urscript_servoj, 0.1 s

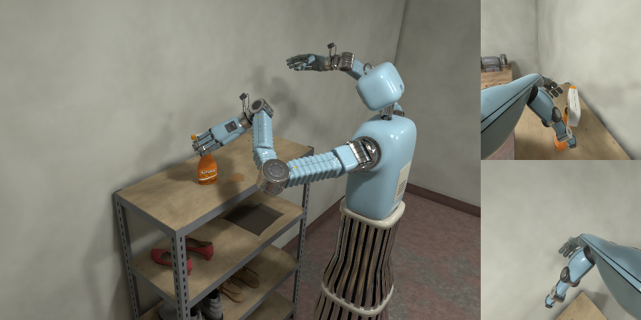R joints 75 75 -26 123 -128 81 -47, 542 -169 1596, 58 75 -32, 79 -61 0, 108, tips 16 23 126, 25 155 127, 7 155 127, -11 156 122, -28 156 103. L joints 45 77 -14 117 43 -103 126, 536 395 1401, 66 -31 -69, -27 -95 17, 108, tips 16 -23 126, 25 -155 127, 6 -155 127, -11 -156 123, -28 -154 105. Torso joints 613. Camera -455 1358 2027, 58 -67 -46, -75 -66 1
servoj([1.3004, 1.3129, -0.4478, 2.1443, -2.2425, 1.4167, -0.8286]) # right
rq_move(0) # right
set_thumb([0.016, 0.023, 0.126]) # right
set_index([0.025, 0.155, 0.127]) # right
set_middle([0.007, 0.155, 0.127]) # right
set_ring([-0.011, 0.156, 0.122]) # right
set_little([-0.028, 0.156, 0.103]) # right
servoj([0.7832, 1.3454, -0.2483, 2.0443, 0.7435, -1.7926, 2.2023]) # left
rq_move(0) # left
set_thumb([0.016, -0.023, 0.126]) # left
set_index([0.025, -0.155, 0.127]) # left
set_middle([0.006, -0.155, 0.127]) # left
set_ring([-0.011, -0.156, 0.123]) # left
set_little([-0.028, -0.154, 0.105]) # left
set_torso([0.613])

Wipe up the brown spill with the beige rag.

servoj([1.2947, 1.3134, -0.4494, 2.1473, -2.2476, 1.4145, -0.8251]) # right
servoj([0.7217, 1.4078, -0.1640, 2.0840, 0.8091, -1.7950, 2.1981]) # left
set_thumb([0.016, -0.022, 0.126]) # left
set_little([-0.028, -0.156, 0.104]) # left
set_torso([0.614])
